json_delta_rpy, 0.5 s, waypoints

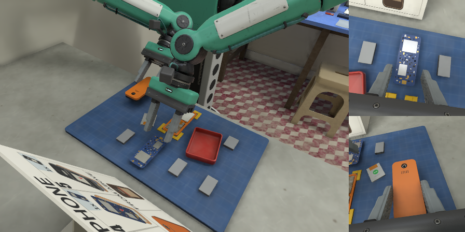R 458 125 54, 81 4 -58, 5 -100 -1, 47. L 588 280 52, 53 3 -85, 5 -100 0, 49. Camera 895 524 468, -61 -40 -68, -59 80 6

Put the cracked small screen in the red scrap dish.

{"right": {"position": {"x": -0.1, "y": 0.1, "z": 0.1}, "grip": 0.34}, "left": {"position": {"x": -74.7, "y": -3.3, "z": -16.2}, "rotation": {"roll": 0.0, "pitch": 0.1, "yaw": 0.0}}}
